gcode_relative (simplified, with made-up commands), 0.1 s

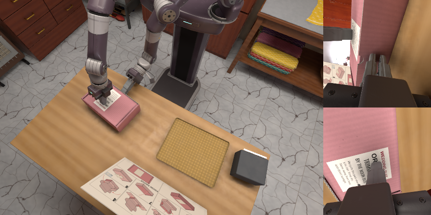R 606 -119 889, 23 -3 -97, 96 -14 23, 0. L 491 -86 842, 92 -13 -38, -38 4 -93, 9. Base. Camera 797 308 1656, -36 -20 -91, -51 86 1

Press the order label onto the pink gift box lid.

T1 G91 G1 X-10.9 Y2.2 Z-0.5 A0.0 B0.9 C0.0 S0.0
T2 G91 G1 X0.0 Y0.0 Z0.0 A0.0 B0.0 C0.0 S9.3
